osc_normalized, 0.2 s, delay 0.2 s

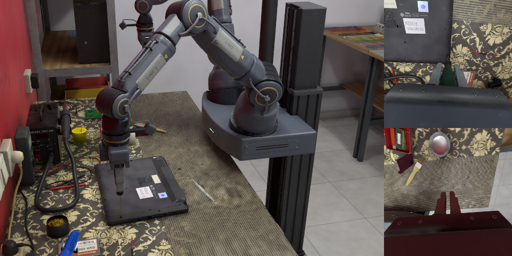R 341 -377 233, 0 0 -100, 0 -100 0, 8. L 527 404 126, 0 0 -100, -2 100 0, 26. Base. Camera 588 1452 747, -22 -89 -41, -97 23 1

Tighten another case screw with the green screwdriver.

[0.000, -0.002, -0.001, 0.000, 0.000, 0.000, 0.84, 0.003, 0.006, -0.008, -0.002, -0.001, -0.585, 1.00, 0.000, 0.000, 0.000]
